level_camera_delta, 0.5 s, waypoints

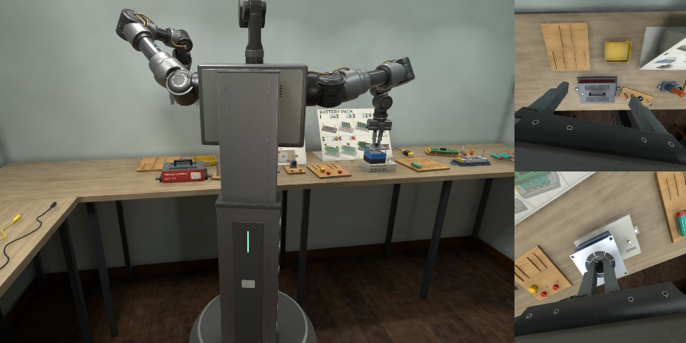R 604 418 1602, -1 100 1, 100 1 -6, 13. L -353 218 1612, 0 100 0, 100 0 -8, 110. Base. Camera 1356, 0 34 94, 100 0 0

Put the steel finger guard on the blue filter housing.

R500512499500500500487 L500500500 B500500500
